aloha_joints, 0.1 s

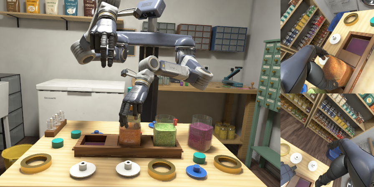R joints 25 93 -50 60 53 -92 24, 663 -198 1163, 0 0 -100, 100 0 0, 96, tips 15 -13 123, 24 106 124, 7 106 126, -10 40 66, -21 39 60. L joints -2 73 -70 65 45 -68 34, 583 -122 943, 0 0 -100, -87 50 0, 76, tips 16 1 124, 24 -90 126, 6 -89 126, -10 -43 56, -22 -41 51. Torso joints 570. Base. Camera 1277 -132 1187, -98 6 -19, 5 100 5
[-0.044, 1.268, -1.224, 1.126, 0.785, -1.188, 0.600, 0.79, 0.016, 0.001, 0.124, 0.024, -0.090, 0.126, 0.006, -0.089, 0.126, -0.010, -0.043, 0.056, -0.022, -0.041, 0.051, 0.434, 1.621, -0.879, 1.054, 0.922, -1.604, 0.424, 1.00, 0.015, -0.013, 0.123, 0.024, 0.106, 0.124, 0.007, 0.106, 0.126, -0.010, 0.040, 0.066, -0.021, 0.039, 0.060, 0.570, 0.000, 0.000, 0.000]

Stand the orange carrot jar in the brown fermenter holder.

[-0.043, 1.280, -1.229, 1.122, 0.799, -1.190, 0.598, 0.85, 0.016, 0.004, 0.124, 0.024, -0.096, 0.126, 0.006, -0.095, 0.126, -0.010, -0.043, 0.057, -0.021, -0.041, 0.051, 0.434, 1.622, -0.879, 1.054, 0.922, -1.605, 0.424, 1.00, 0.015, -0.012, 0.123, 0.024, 0.106, 0.124, 0.007, 0.106, 0.126, -0.010, 0.040, 0.066, -0.021, 0.039, 0.059, 0.570, 0.000, 0.000, 0.000]
